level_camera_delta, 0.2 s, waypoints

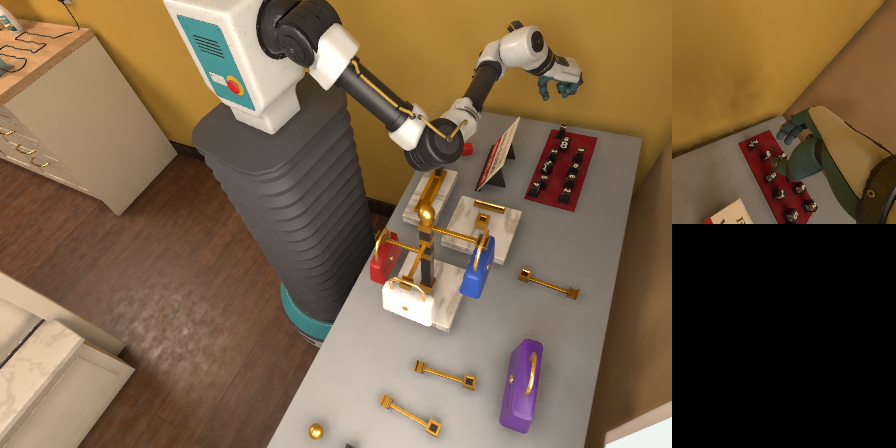R 435 733 885, 10 99 11, 99 -11 8, 27, tips 15 26 124, 24 68 125, 6 68 125, -10 40 66, -21 39 60. Base. Camera 930, -15 79 59, 98 19 0

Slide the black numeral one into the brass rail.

R501544466494490504501t500500500i500500500m500500500l500500500 B500500500
